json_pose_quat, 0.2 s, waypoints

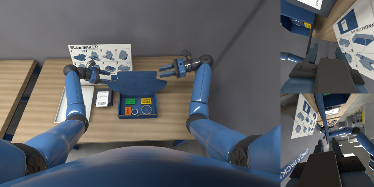R 544 -135 298, 1 94 -34, -100 1 0, 32. L 604 185 177, 19 -80 -57, 97 24 0, 60. Base. Head -2 61. Camera 96 -2 876, 48 -2 -88, -3 -100 0
{"right": {"position": [0.544, -0.135, 0.298], "rotation": [0.407, -0.576, 0.582, 0.405], "gripper": 0.032}, "left": {"position": [0.604, 0.185, 0.177], "rotation": [0.363, 0.547, 0.698, -0.286], "gripper": 0.060}, "base": [0.000, 0.000, 0.000], "head": [-0.033, 1.068]}

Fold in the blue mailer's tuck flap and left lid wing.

{"right": {"position": [0.544, -0.102, 0.286]}, "head": [-0.034, 1.068]}
